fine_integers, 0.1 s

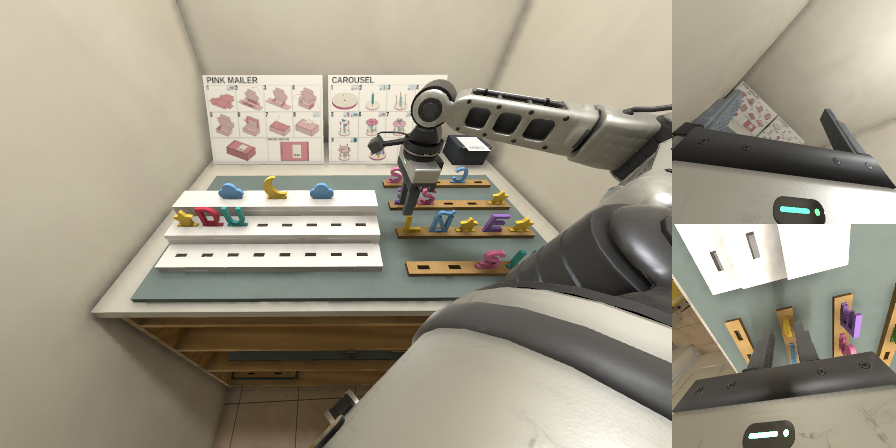R 319 -419 114, 0 0 -100, 79 -61 0, 28. L 457 83 763, 83 -54 -14, -38 -74 56, 110. Base. Head -38 44. Camera 104 -51 434, 57 -44 -69, -62 -79 0
31866,-41914,11370,-28167,-13858,10,2830,45739,8340,76327,19442,306,14027,11000,0,0,0,-6635,7674

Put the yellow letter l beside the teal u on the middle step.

30781,-43535,10040,-28184,-13862,94,2830,45773,8352,76314,19448,317,14030,11000,-4,0,0,-6631,7673
